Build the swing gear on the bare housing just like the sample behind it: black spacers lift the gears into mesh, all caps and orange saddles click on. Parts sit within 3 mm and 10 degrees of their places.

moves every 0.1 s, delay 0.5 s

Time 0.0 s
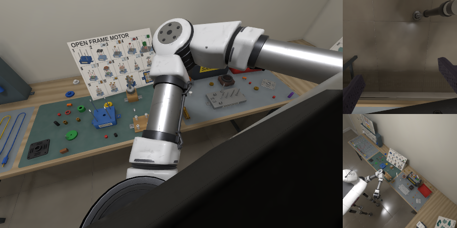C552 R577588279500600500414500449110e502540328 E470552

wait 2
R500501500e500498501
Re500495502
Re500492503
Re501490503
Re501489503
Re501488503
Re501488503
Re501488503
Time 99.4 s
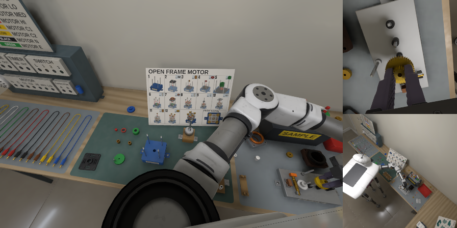C552 R639643282500600500485500401016e556573316 E491552

R500517500
R500517500
R500513500
R500507500
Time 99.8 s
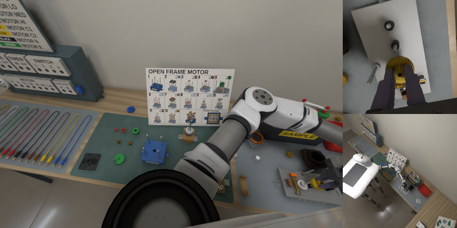C552 R639648282500600500485500401016e556576316 E491552

hold
hold
R500501500500500500510
R500501500500500500506
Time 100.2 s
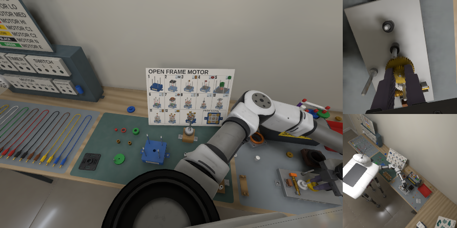C552 R639654282500600500485500401016e557579315 E491552

hold
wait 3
R500496501
R499485501
R495472503
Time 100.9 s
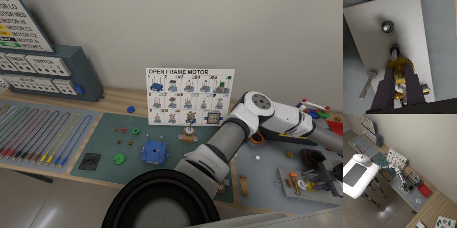C552 R639655282500600500485500401021e557580315 E491552

R483463509
R469462517
R455471525e457486530
R446481529e447490532
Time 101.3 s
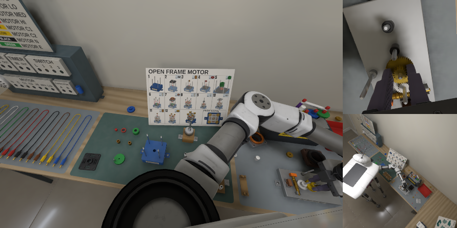C552 R639655282500600500485500401022e557580315 E491552

R442488531
R441488532
R441488532
R441489532500501501503
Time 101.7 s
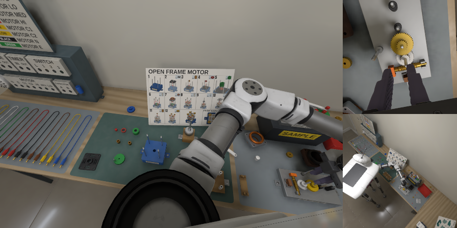C552 R631641287500600500485500401022e550573321 E491552

R441489531
R441489531
R441489531
R441489532
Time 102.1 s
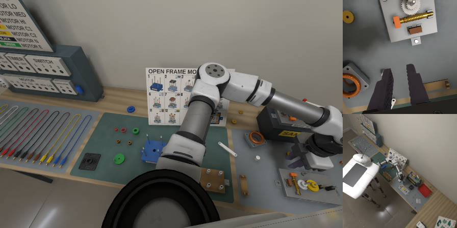C552 R608635299501600500486500401022e528568332 E491552

R441488532
R441488531
R442489531
R442489531500499500503
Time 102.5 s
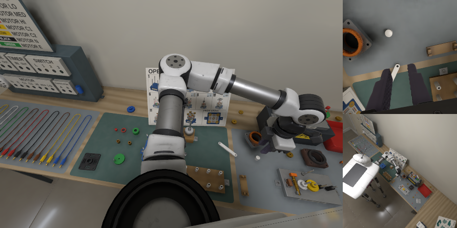C552 R584630311500600500485500401025e501564337 E491552

R442489531e442501474
R442488531e448502472
R443489531
R442489531
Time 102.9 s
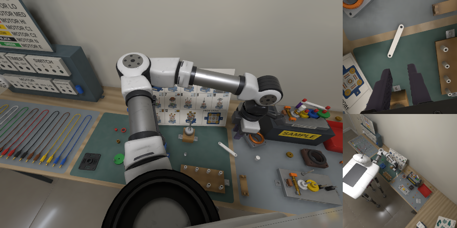C552 R560625323500600500485500401025e474562334 E491552

R442490531
R442491532
R442493532
R442493532
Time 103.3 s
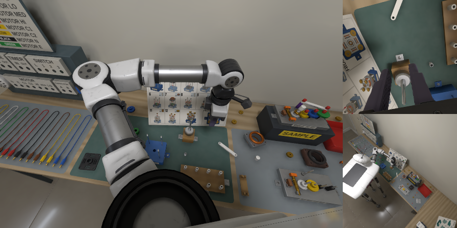C552 R537621336501600500485500401028e450562324 E491552

R442492531
R442492531
R442492531
R442492532
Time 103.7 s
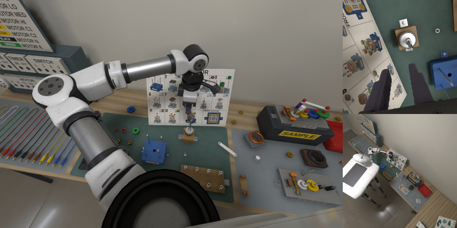C552 R513617348501600499485500401028e433562311 E491552

R442492531
R442497531
R445508530
R449523528
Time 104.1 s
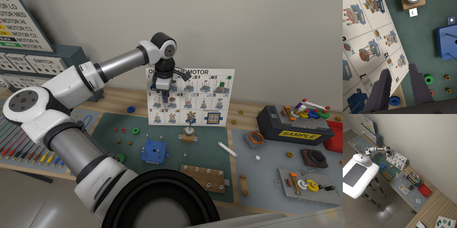C552 R490614360501600499485499401028e424563300 E491552

R456537525
R460547523
R463552521
R466554519
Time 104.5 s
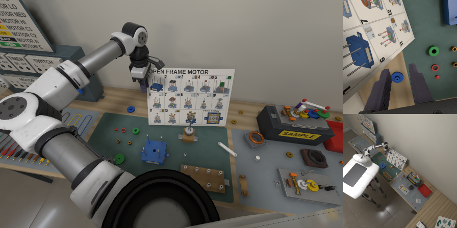C552 R466612373501600499486499401028e421563296 E491552

R475555515
R485553510
R494544505
R499532502
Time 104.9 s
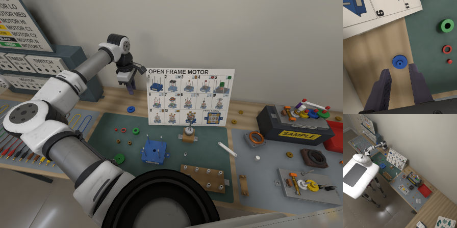C552 R446630383500600499485499401028e421572297 E491552

R501518500501500500500
R501509500
R500503500501500500500
hold
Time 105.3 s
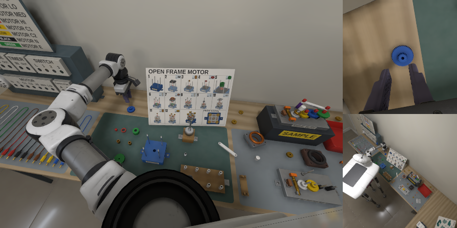C552 R438648387500600499485499401028e423580299 E491552

hold
R499511497e499508497
R497520494e498513494
R497523495e499513495
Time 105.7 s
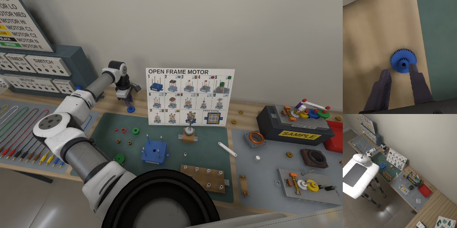C552 R438655387500600500485500401028e423585299 E491552

R499516498e501509499
R500510500
hold
R500501500
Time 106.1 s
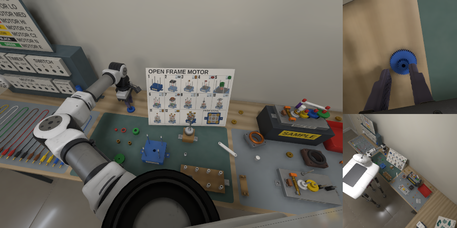C552 R438659386500600500485500401028e423587298 E491552

R501500500500500500472
hold
hold
hold
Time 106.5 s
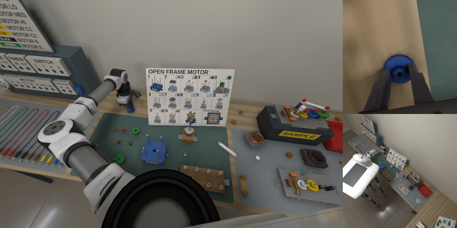C552 R437664386500600500485500401028e423590298 E491552

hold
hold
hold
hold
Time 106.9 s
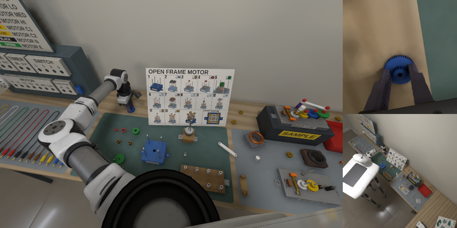C552 R437664386500600500485500401028e423590298 E491552

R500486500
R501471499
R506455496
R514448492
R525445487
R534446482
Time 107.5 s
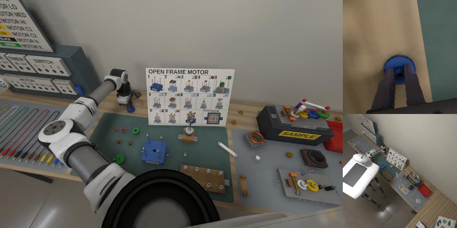C552 R437664386500600500485500401015e423590298 E491552

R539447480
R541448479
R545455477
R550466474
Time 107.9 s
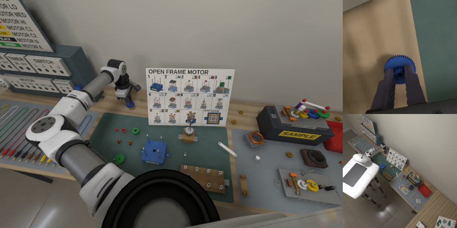C552 R440648384500600500485500401016e421582296 E491552

R556482471e504492505
R560495469499500500500e506497509
R562503468e509501514
R562503469
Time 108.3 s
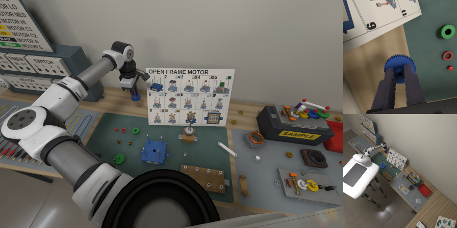C552 R455627377500600501485501401015e419571294 E491552

R562503469
R562503468
R562504468
R562504468
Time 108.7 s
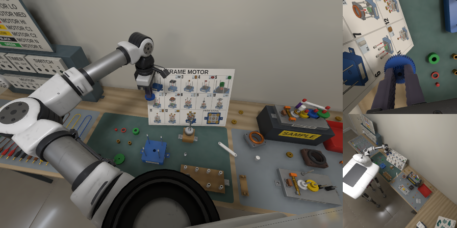C552 R476617366500600501486500401015e421566295 E491552

R562503469
R562503469
R562505469e545500535
R561508468
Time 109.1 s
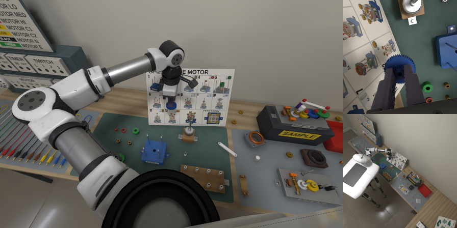C552 R501619354500600500486500401015e426565303 E491552

R561510469
R561511469
R561511469
R561510469
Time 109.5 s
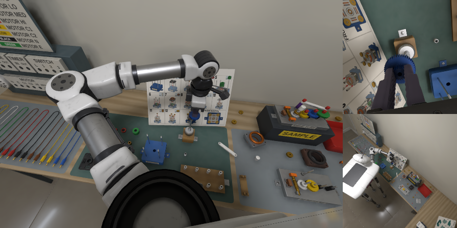C552 R526620341500600500486500401015e440563317 E491552

R561510469
R561510469e569507511
R561511468
R561511468
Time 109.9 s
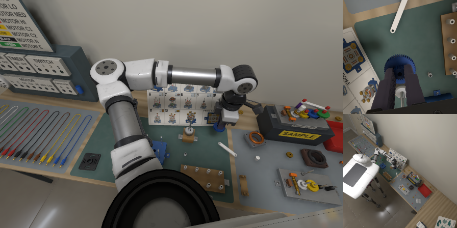C552 R551624329500600500485500401015e461563330 E491552

R561510469
R561510469
R561510469
R561511469
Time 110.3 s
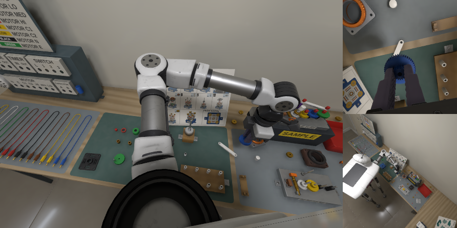C552 R576628316500600500485500401015e489564337 E491552

R561511469
R560511469
R559510471
R556509473
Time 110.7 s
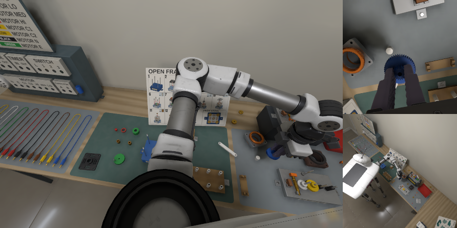C552 R601632304500600500485500401015e517566335 E491552

R546508478499500499500
R533506484
R520503492
R510501496
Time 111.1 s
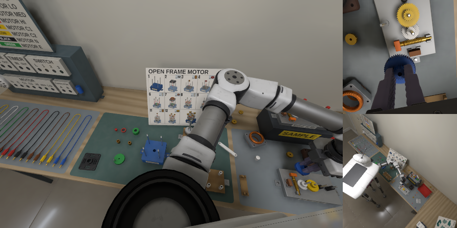C552 R625637291499600500485500401015e543570325 E491552

R504501499
hold
hold
hold
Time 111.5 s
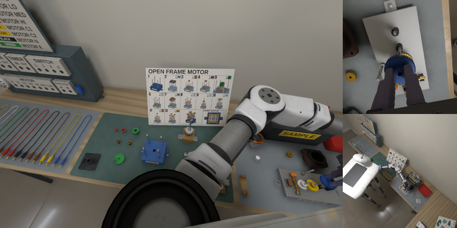C552 R644640282500600500485500401015e560573313 E491552

R500508501
R499515502500501501500
R499516501
R500511500500500500500
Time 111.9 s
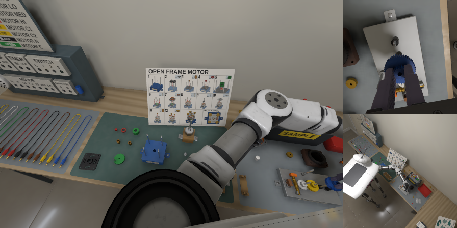C552 R647641281500600500485500401015e562574310 E491552

R500512499
R500517500
R500517501
R500513501
R500507501
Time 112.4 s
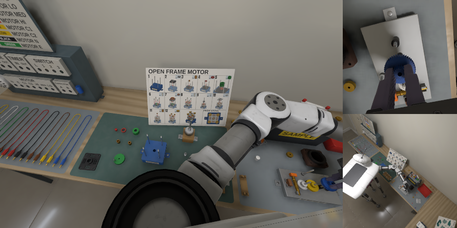C552 R647645281499600500485500401015e562576310 E491552

hold
hold
R500502501500500500510
R500502501500500500507
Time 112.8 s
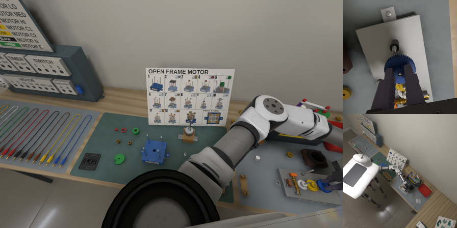C552 R647651281500600500485500401015e562579310 E491552

hold
hold
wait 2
R497493500
R493481501
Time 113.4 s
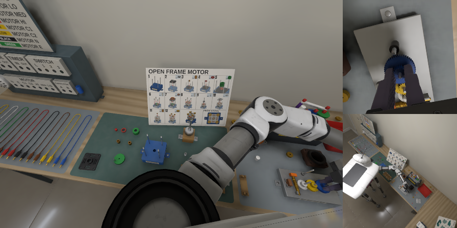C552 R647652281500600500485500401015e562580310 E491552

R480473504500499500500
R463473509
R447480513501498500500e456487536
R438486515500497500500e449491537
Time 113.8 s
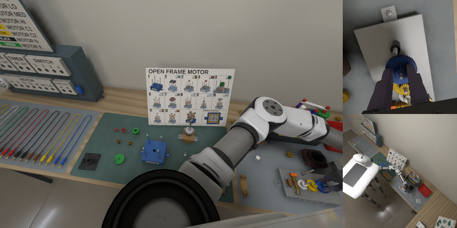C552 R647653281500600500485500401022e562580310 E491552

R434491515500496501504e445493534
R434492516500496501500
R433495516500497501510
R434494518500496501500
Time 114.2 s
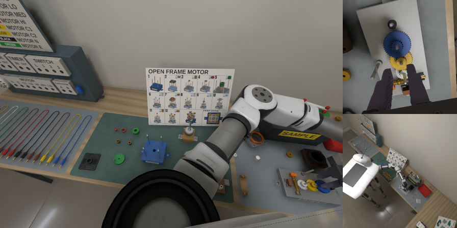C552 R636643284500600500486500401022e556575316 E491552

R434494518500496501506
R434493519500496501500
R434493519499496501506
R434493521499495501500
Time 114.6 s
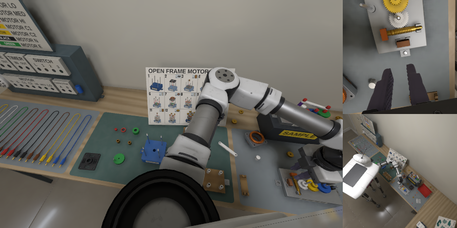C552 R611639289501600501491501400027e534570330 E491552

R435494521500495501506
R435494522500496501500
R435494522500496501505e422496481
R435493523500496501500e422497473
